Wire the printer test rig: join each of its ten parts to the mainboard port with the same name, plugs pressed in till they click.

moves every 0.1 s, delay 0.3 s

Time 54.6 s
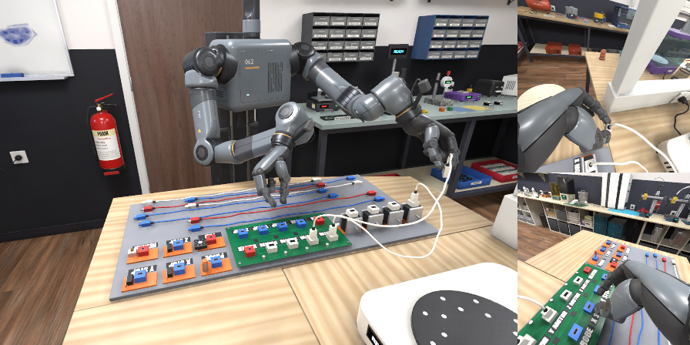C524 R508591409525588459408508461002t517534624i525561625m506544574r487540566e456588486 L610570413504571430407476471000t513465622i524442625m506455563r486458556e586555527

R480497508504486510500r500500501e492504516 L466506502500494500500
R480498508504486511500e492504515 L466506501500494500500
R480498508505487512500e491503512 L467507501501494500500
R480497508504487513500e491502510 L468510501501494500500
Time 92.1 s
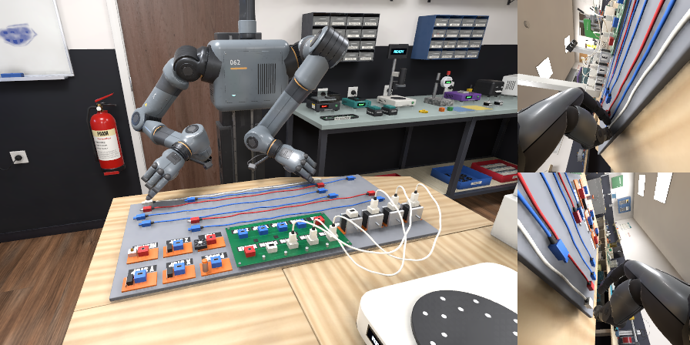C524 R420601437433571477503472404010t517528623i525565625m506544575r487540567e388573535 L540606471569571515452529583000t516463623i524442625m506456575r487460567e549506479

R501506500 L509501503t501504501
L506502502
R500501500 Lt500499501i500499500
Lt500498500
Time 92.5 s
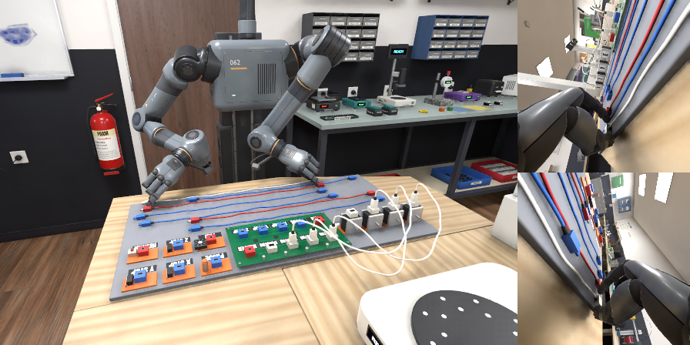C524 R419606437433571477503472404010t517528623i525565625m506544575r487540567e388573536 L543606472569571515452529583010t517474623i525437625m506456575r487460567e551506479

Rt501502500i500498500 Lt500499500i500503500
Rt500504500i499496500 L502501500i500505500
Ri499495500
Rt500504500i499494500 Li499507500
Rt501504500i500494500 Lt500495499i499505499
Rt501504500i500493499 Lt501486497i499513495m500500498r500500498
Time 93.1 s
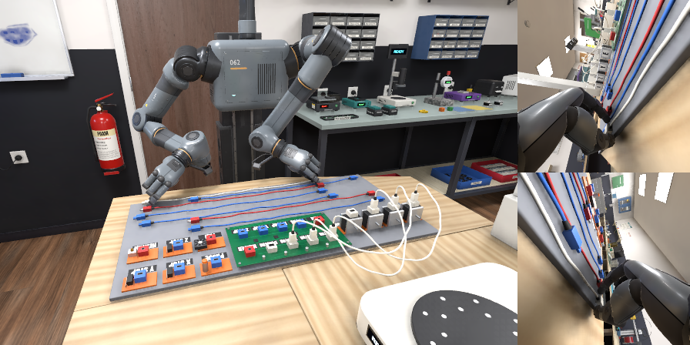C524 R419606438433571477503472404009t517529623i525564625m506544575r487540567e388573536 L544606472569571515453529583010t517474624i525438625m506456575r487460567e551505480

Rt500504500i499492499 Lt502477493i498522490m500500497r500500497
R500501500t501502500i500495499 Lt503474491i498526487m500500497r500500497
R500501500500500500500t501509497i499488495m500500499r500500499 Lm500500497r500500497
Rt503519493i499480491m500500497r500500497 Lm500500497r500500497
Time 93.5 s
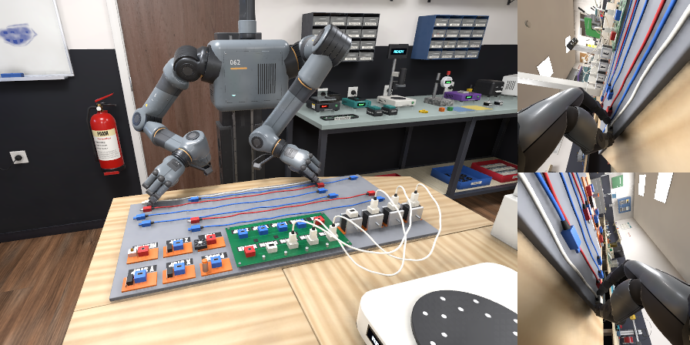C524 R419606437433570477503471404003t516532624i525560626m506544575r487540567e388573536 L544606472569570515453530583004t517470623i524442625m506456575r487460566e551505480

Rt504526489i498474486 Lm500500497r500500497
Ri498475487m500500497r500500497 Lt506477491i498525487m500500497r500500497
Ri498474487m500500497r500500497 Lm500500497r500500497
R500499500t507523491m500500497r500500497 L500499501
